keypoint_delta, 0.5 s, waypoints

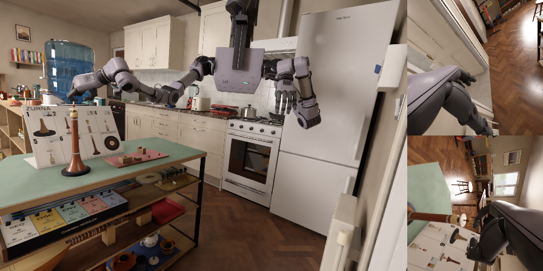R -524 64 862, -56 69 46, -66 -4 -75, 11, tips 16 28 108, 22 64 109, 5 43 74, -11 40 66, -27 38 60. L 330 36 875, 0 100 0, 24 0 97, 96, tips 15 12 123, 26 -105 124, 5 -106 125, -16 -106 122, -40 -102 103. Base. Camera 377, 2 20 98, 100 -8 0

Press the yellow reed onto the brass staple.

R501515503497500496503500503t500500500i500500500m500500499r500500500l500500500 L500500500 B500500500
